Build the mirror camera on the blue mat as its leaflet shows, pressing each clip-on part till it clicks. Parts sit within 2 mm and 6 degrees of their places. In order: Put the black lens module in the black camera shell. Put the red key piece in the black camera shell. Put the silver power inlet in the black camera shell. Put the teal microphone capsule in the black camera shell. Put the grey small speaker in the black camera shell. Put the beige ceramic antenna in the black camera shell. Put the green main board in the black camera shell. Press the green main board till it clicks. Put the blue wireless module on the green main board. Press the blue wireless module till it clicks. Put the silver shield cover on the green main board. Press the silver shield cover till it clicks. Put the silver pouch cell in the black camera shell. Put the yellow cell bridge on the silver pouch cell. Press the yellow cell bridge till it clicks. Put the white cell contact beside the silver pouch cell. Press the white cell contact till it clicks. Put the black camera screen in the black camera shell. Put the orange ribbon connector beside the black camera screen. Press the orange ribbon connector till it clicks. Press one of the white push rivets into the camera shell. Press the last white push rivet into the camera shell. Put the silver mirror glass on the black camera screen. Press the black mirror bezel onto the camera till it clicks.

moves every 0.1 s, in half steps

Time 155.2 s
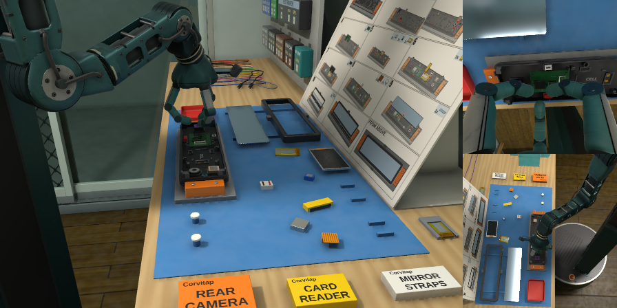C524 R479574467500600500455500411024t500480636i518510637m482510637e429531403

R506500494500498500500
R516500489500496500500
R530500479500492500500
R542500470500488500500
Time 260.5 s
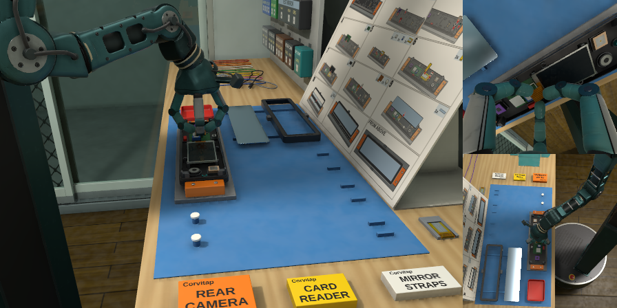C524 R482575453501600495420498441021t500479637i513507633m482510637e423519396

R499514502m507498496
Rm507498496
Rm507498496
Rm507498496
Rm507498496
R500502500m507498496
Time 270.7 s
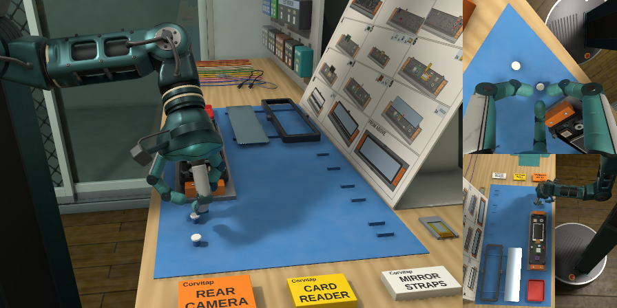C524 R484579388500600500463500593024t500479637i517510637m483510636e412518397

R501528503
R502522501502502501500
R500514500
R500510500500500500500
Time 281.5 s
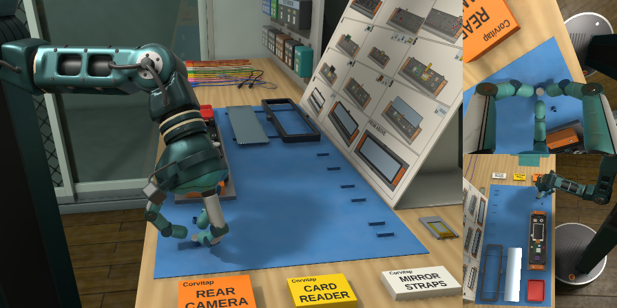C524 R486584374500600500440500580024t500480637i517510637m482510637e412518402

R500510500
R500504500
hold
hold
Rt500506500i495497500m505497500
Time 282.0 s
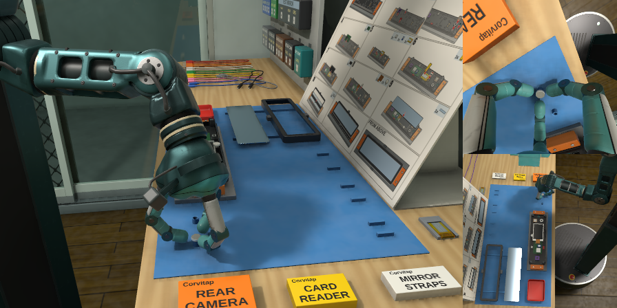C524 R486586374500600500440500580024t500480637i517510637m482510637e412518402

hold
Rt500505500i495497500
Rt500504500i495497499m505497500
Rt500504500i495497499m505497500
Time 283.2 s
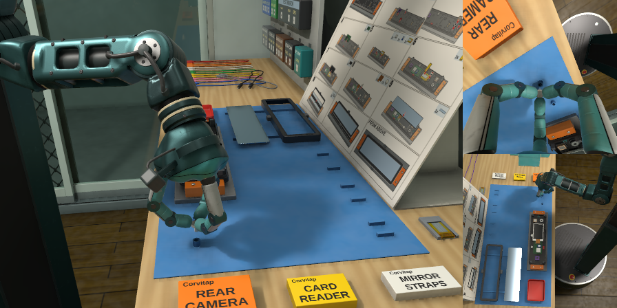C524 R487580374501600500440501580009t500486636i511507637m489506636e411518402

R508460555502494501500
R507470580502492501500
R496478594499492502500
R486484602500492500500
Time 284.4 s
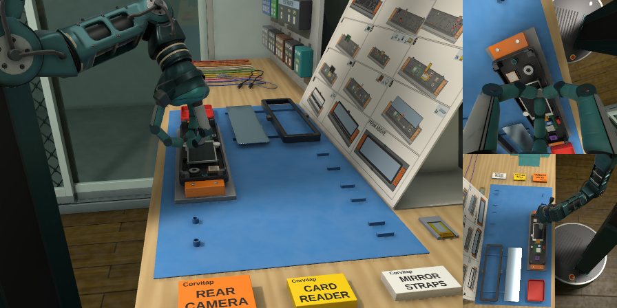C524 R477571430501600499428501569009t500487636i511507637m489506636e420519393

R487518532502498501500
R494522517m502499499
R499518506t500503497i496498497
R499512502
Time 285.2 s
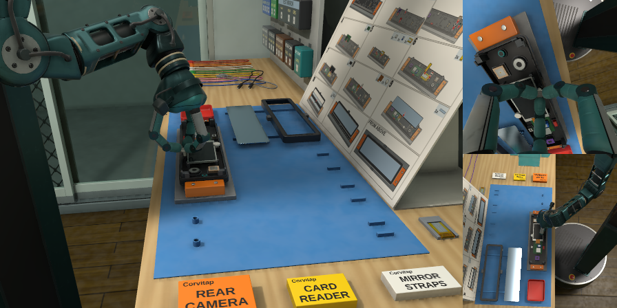C524 R476576434500600500428500569009t500487636i511507636m489506637e422519394

R500504500
R499508502
R499512502
R499512502
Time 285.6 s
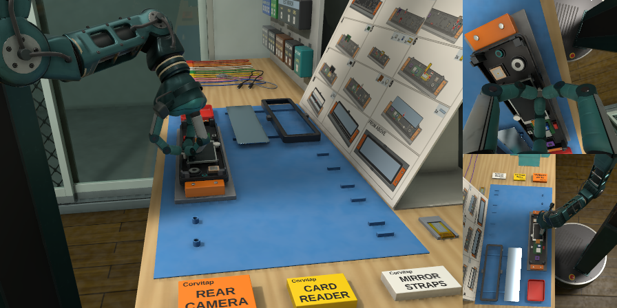C524 R476578434500600500427500569009t500487635i511507636m489506637e422519394

R500510500
R500506500
R500504500
Rt500504498i495497497m503498498
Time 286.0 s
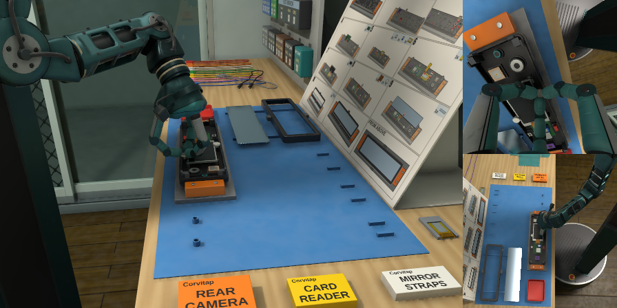C524 R476579434500600500428500569010t500487635i511507636m489506637e422519394

Ri494497497
hold
Ri494497496m504498497
R500508500
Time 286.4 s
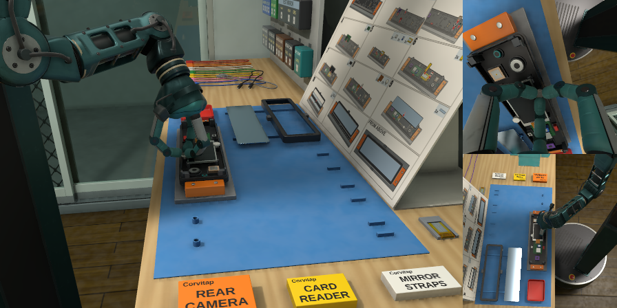C524 R476579434501600500428500569009t500487636i511507636m489506637e422519394

R500512500i494497496
R500516500
R500520500
R500520500
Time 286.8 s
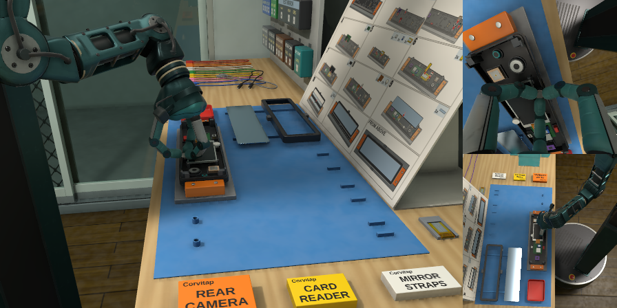C524 R476579434501600500428501569010t500486635i512507635m489506635e422519394

R500522500
hold
hold
R500512500
R500504500
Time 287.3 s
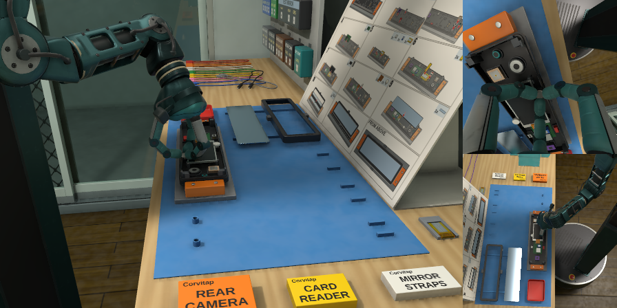C524 R476580434501600500428501569010t500486634i512507635m489506635e422519394

R500498500
R500494500m505497497
R500494500
R500494500
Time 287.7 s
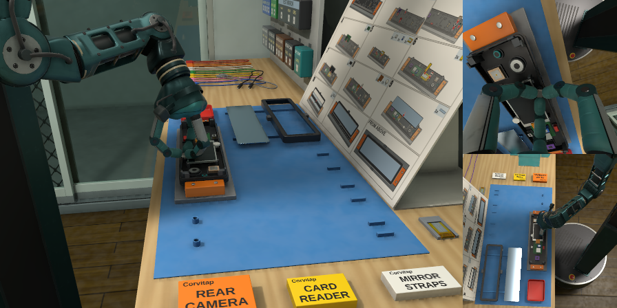C524 R476579434500600500428500569009t500487636i511507637m489506636e422519394

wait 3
R500498500t500502499i497498498m503498498
Rt500499500i499500500m501500500
Ri501501500m499501500
Rt500498500i502501500m498501500
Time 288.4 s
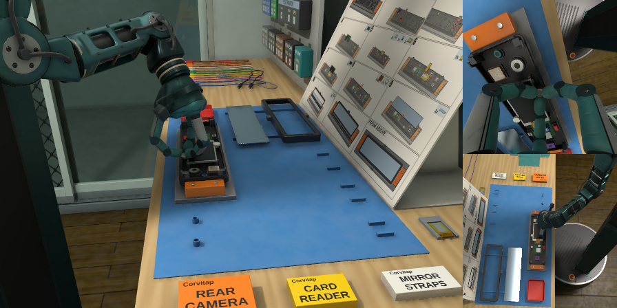C524 R476578434501600500428500569010t500486636i511507637m489506636e422519394

R500496500t500497500i503502500m497502500
R500492500
R500484500m498501500
R500476500
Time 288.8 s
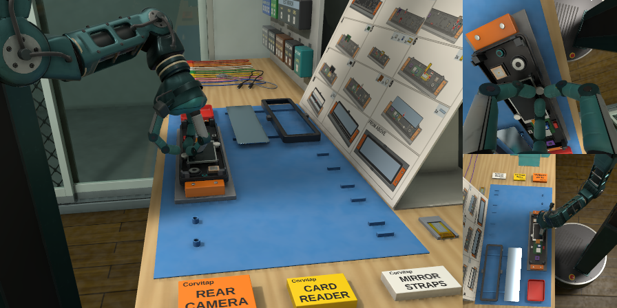C524 R476577434500600500427500569016t500483636i514508637m486508636e422519394

R500476500
R498478499i500500499
R500484500
R500492500
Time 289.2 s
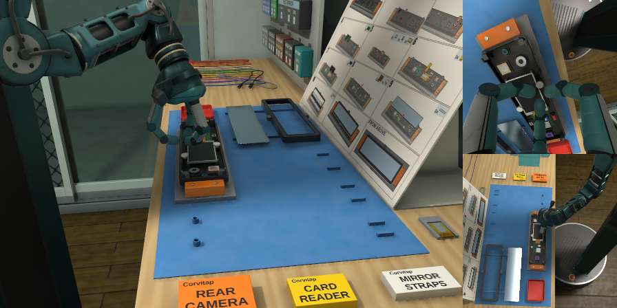C524 R476572434501600500428500569017t500483636i514508636m486508636e422519394

R500496500
hold
hold
hold
R502496504500498500500t500494500i505503500m495503500
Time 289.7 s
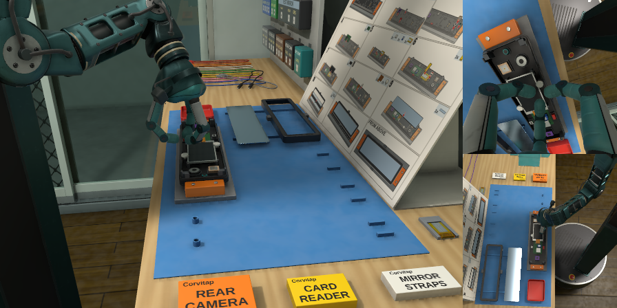C524 R476571434500600500427500569017t500483636i514508636m486508636e422519394

R503492507t500489500i510506500m490506500
R505488515500496500500t500485502i514508502m486508502
R508486521500492500500t500486507i516509510m484509510
R513482529500488500500t500483515i513508514m487508514
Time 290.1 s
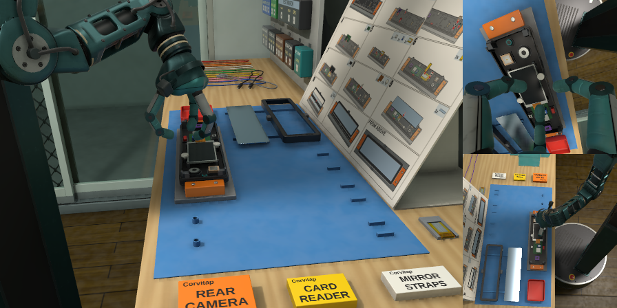C524 R477569437501600500425500566048t500468639i528516640m472516640e424519396

R514480537500486500500t500483513i514508512m485508512
R516478546499484502500t500482508i516509507m485509507
R521476553500480500500t500485502i517510503m484509503
R525472558500478500500t500488500m488507501
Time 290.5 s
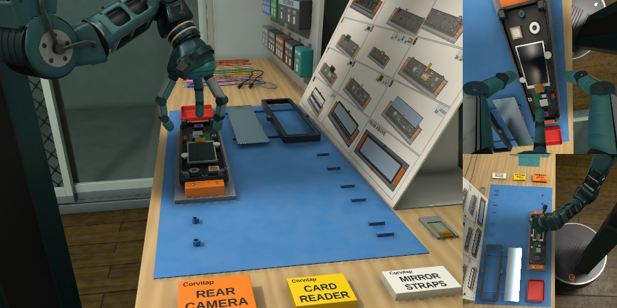C524 R481563448500600500416501554097t500444653i550529653m451528653e429519403

R526470561500478500500t500492500
R525470563502478501500
R523470561502476501500t500498500
R525470563500476500500
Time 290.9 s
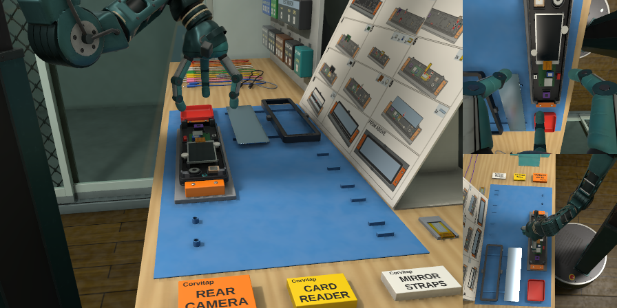C524 R487556462500600500408500538107t500438653i554531653m447531653e436517414

R525470563500478500500
R525470563501478498500
R525470563501478498500
R523470561502478501500
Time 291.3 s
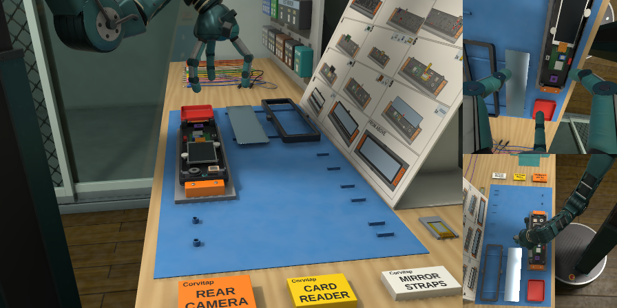C524 R492550476500600499402500522107t500438653i554531653m447531653e442513425

R524470560502478501500
R523472557500478500500
R523474554501480498500
R519476549503482499500
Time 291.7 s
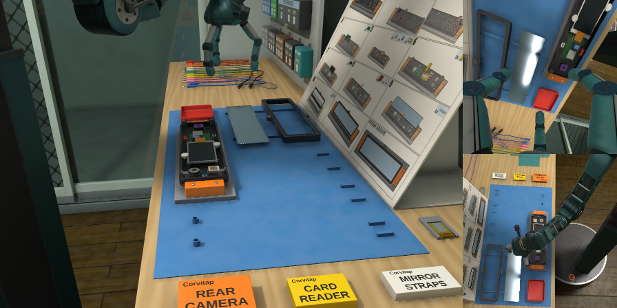C524 R497544488500600500400500506107t500438653i554531653m447531653e447508435

R516478546503482499500
R515480540500484500500
R514482535500488500500
R513484529503490499500
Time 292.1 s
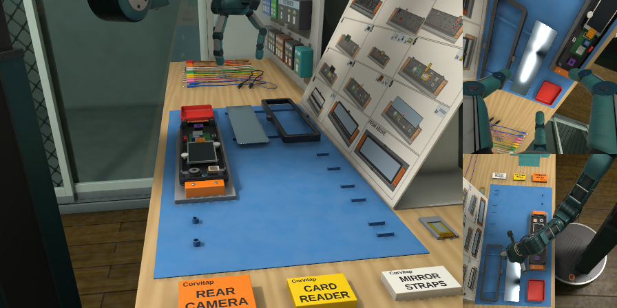C524 R501540497500600500400500495107t500438653i554531653m447531653e451503442

R510486525503490499500
R508490521500492500500
R508492517500494500500
R504494512500496500500
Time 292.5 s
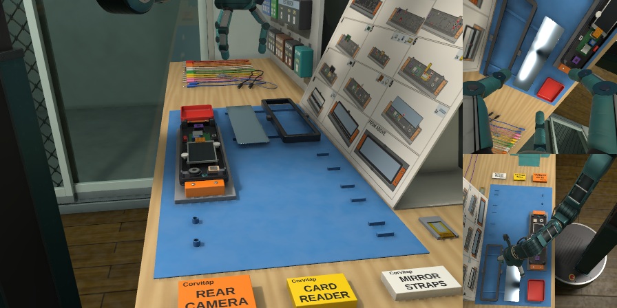C524 R502538501500600500401500490107t500438653i554531653m447531653e453500445

R503496507500498500500
hold
hold
R500500500
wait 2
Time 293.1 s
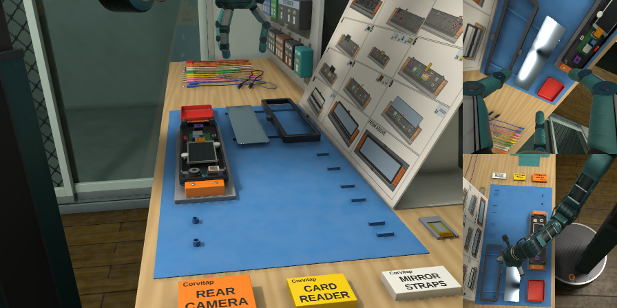C524 R503537502500600500401500489107t500438653i554531653m447531653e453500446

R500506500
R500518500e498518499
R500532500e500534500
R500542500e500544500
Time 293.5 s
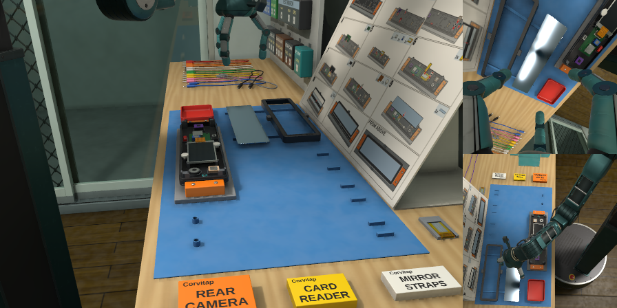C524 R503541502500600500401500489107t500438653i554531653m447531653e453503446

R500550500e499546497
R500552500e498546496
R500546500e498544499
R500542500e498544499
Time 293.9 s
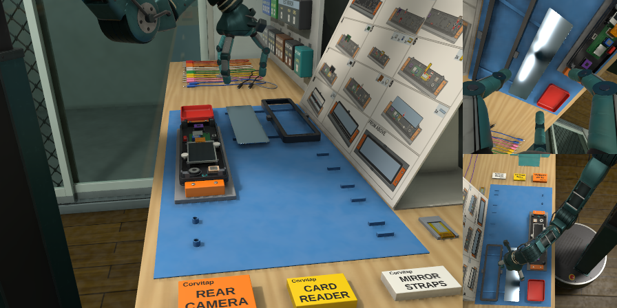C524 R503554502500600500401500489107t500438653i554531653m447531653e453513445

R500542500e500544500
R500544500e498544499
R500542500e498542499
R498542499e498542499
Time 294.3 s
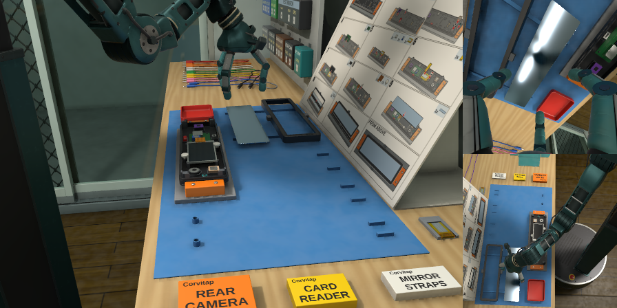C524 R503563502500600500401500489107t500438653i554531653m447531653e453523445

R498540499e498542499
R500540500e500542500
R500540500e500542500
R500534500e500540500
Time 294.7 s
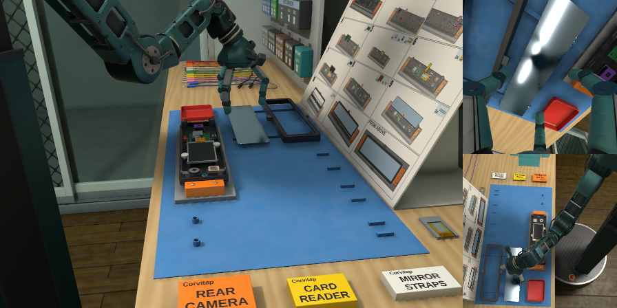C524 R503572502500600500401500489107t500438653i554531653m447531653e453532445

R500524500e502534501
R500510500e502520501
hold
hold
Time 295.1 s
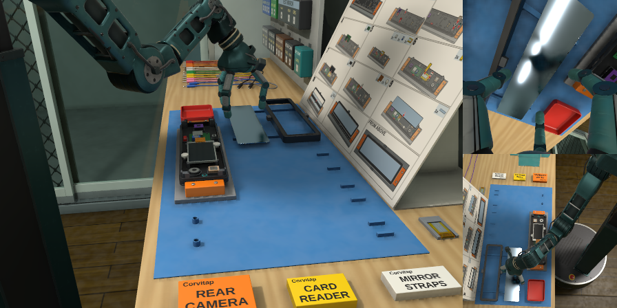C524 R503574502500600500401500489107t500438653i554531653m447531653e453537446

hold
hold
R500508500
R500516500
R500524500
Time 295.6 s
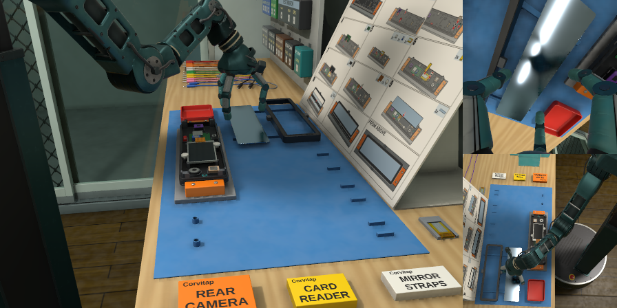C524 R503575502500600500401500489107t500438653i554531653m447531653e453537445

R500530500500498500500
R500530500
R501524498
R501516498
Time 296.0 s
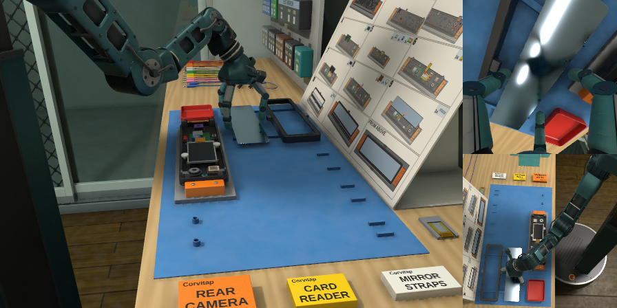C524 R503582502500600500401499488107t500438653i554531653m447531653e453538444

R500510500
hold
hold
hold
Rt500501500i495497500m504498500
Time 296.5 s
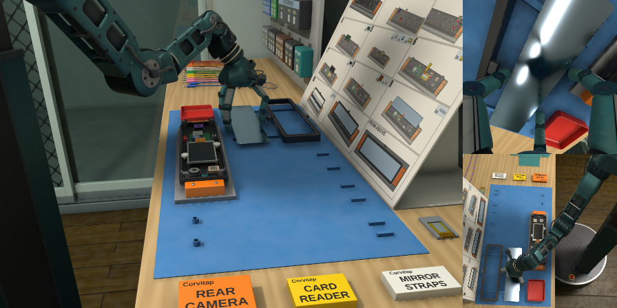C524 R503583502500600500401500488107t500438653i554531653m447531653e453538444

Ri490494500m509495500
Ri490494500m510494500
Ri490494500m510494500
Rt500503500i499499500m501500500
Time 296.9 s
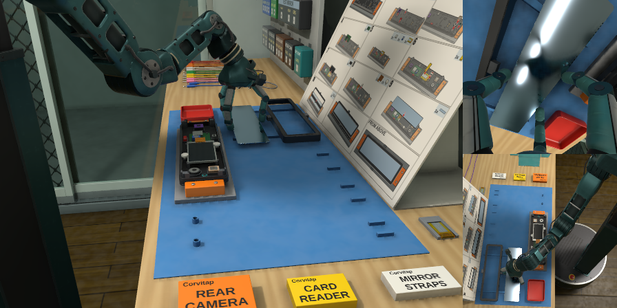C524 R503583502500600500401500488091t500438653i543525653m457525653e453538444

Rt500507500i496498499m503498499
R500496500
R500488500t500510500i493496499m507496499
R500474500t500510500i493496500m507496500
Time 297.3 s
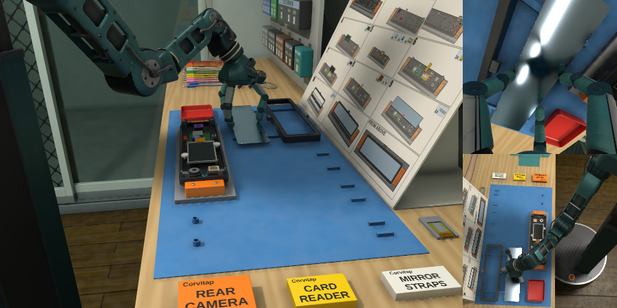C524 R503581502500600500401500488079t500447653i539522652m461523652e453538444

R499458497t500510499i491495499m509495499
R493452484t500510499i491495499m509495499
R483454463t500503500i504502501m497502501
R484474469
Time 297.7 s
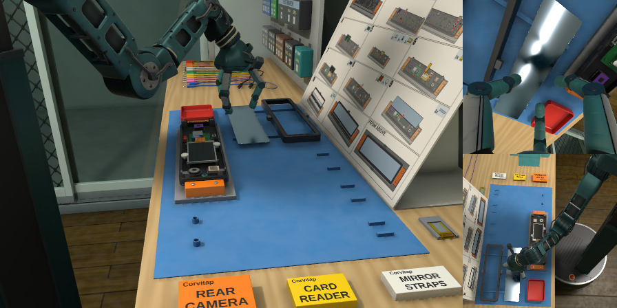C524 R501571497500600500401500488066t500456652i534520652m466520652e452539443

R494492487
hold
hold
R502496504t500496500i504502500m496502500
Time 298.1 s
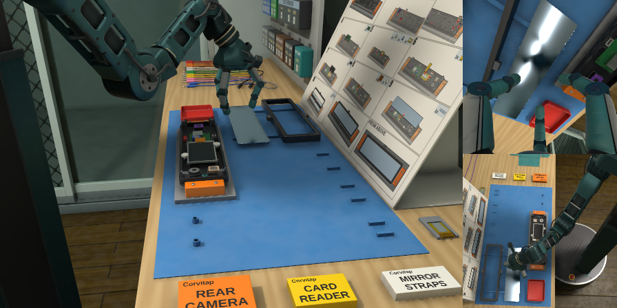C524 R500571497500600500401500488073t500454652i539522653m461522653e452540442

R504494509t500491500i508505500m491505500
R508498517t500486500i513507500m487507500
R511506524t500487500i512507500m488507500
R510514522
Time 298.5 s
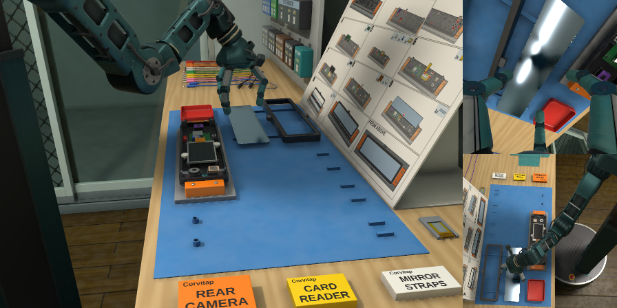C524 R502572501499600500401499488103t500440652i552530653m448530653e453537445

R505518515
R503514507
R503508502
R502504501
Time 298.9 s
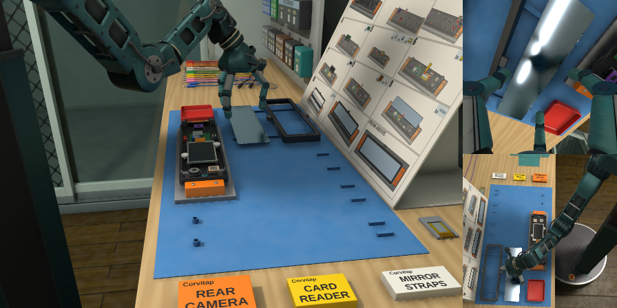C524 R503574502499600500401499488107t500438652i554531653m446531653e454536446

hold
hold
hold
R498506499
R498514499
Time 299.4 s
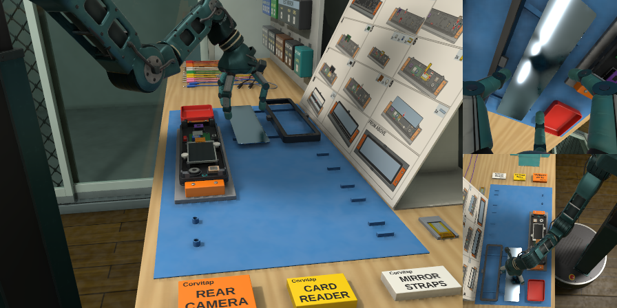C524 R503575502500600500401500488107t500438652i554531653m446531653e453537446

R498522499
R498528499
R500528500
R501522498
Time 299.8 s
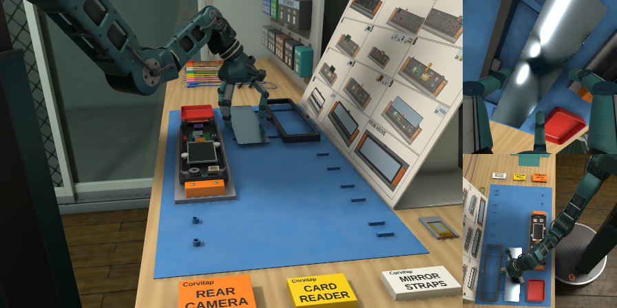C524 R503581502500600500401499488107t500438652i554531653m446531653e453538445

R501514498
R498508499
R498504499
R500502500
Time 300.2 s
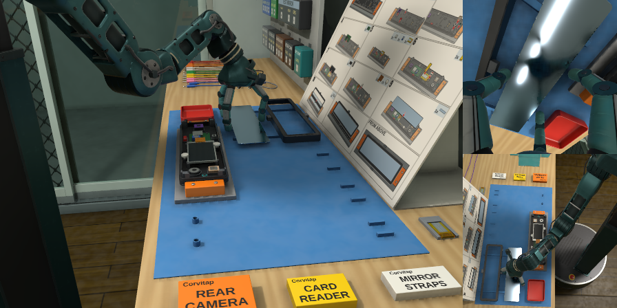C524 R503583502500600500401500488107t500438652i554531653m446531653e452538444

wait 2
Rt500506500i498499500m502499500
Rt500511500i493496500m506496500
Rt500509501i490494500m509495500
Rt500497500i490494500m510494500
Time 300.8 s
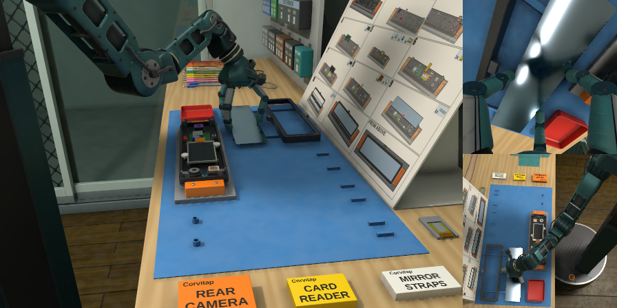C524 R503583502500600500401500488095t500445653i549528653m451528653e452538444

Ri491495500m510494500
Rt500503499i493496499m506496499
Rt500510500i491495499m508495499
Ri494496499
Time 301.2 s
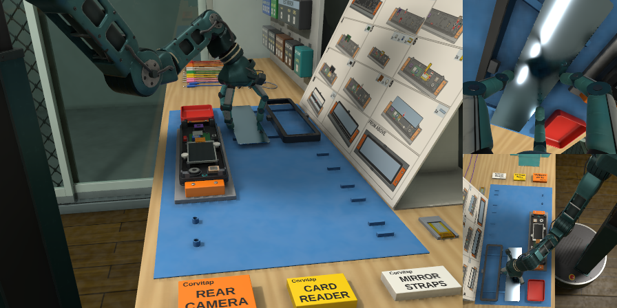C524 R503583502500600500401500488083t500445652i540523652m459524652e452538444

Rt500510500i492495499m508495499
Rt500511499i491495498m510494498
Rt500512499i490494498m510494498
Rt500514499i489494498m512493498
Rt500515498i488493497
Rt500516498i487493497m513493497
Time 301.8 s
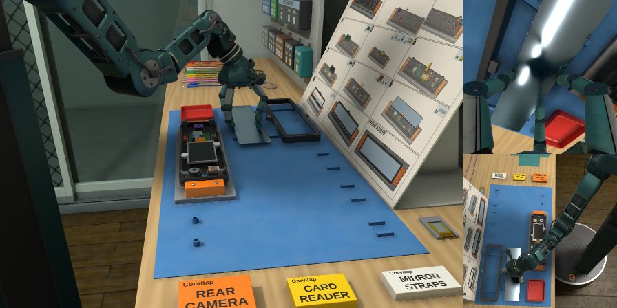C524 R503583502500600500401500488076t500446653i536521652m463522652e452538444

R500500500t500518498i487492497m513492497
R500498500t500519498i486492496m514492496
R500494500t500520498i485492496m515491496
R500492500t500521497i485491495m515491495
R502492501t500523497i484491495m516491496
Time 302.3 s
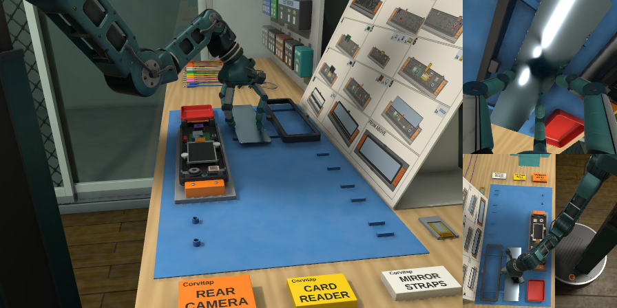C524 R503582502500600500401500488073t500445653i534520652m466520652e452538444

R500494500t500524496i483490494m516491495
hold
R500498500
R500498500
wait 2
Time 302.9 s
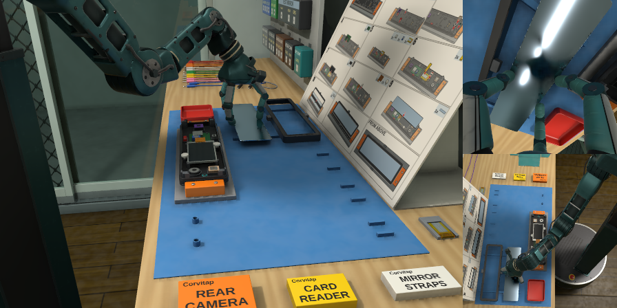C524 R503581502499600500401499488071t500444653i533519652m467519652e453538444

hold
R500498500
R500490500
R498480499
R499468494
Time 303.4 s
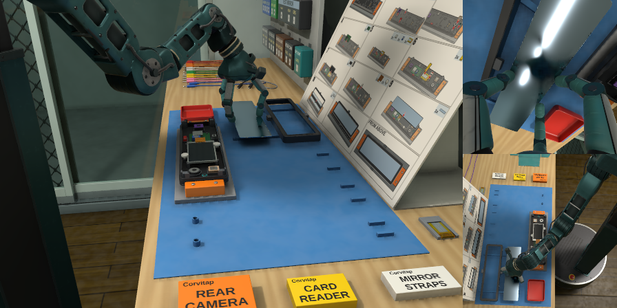C524 R503578502500600500401499488071t500444653i533519652m467519652e453538445

R494458487
R483458466
R472466443
R463480423
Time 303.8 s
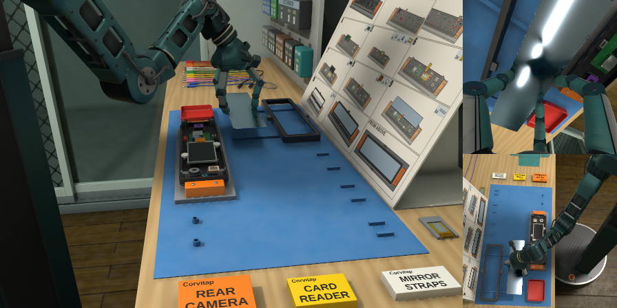C524 R498570493500600500401500488071t500444653i533519652m467519652e451541441

R460492414
R457498410
R456500411498502499500
R458500412
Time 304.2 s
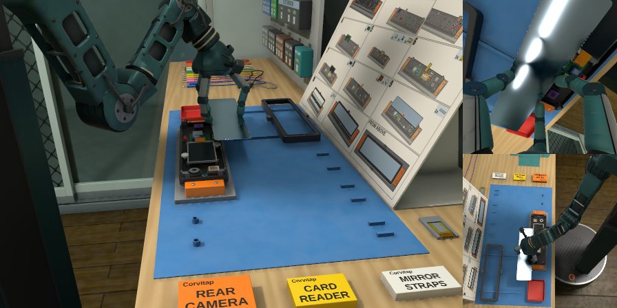C524 R489569474501600501401501489071t500444653i533519651m467519652e443549427

R459500415
R463500423499500502500
R468500430
R473500441
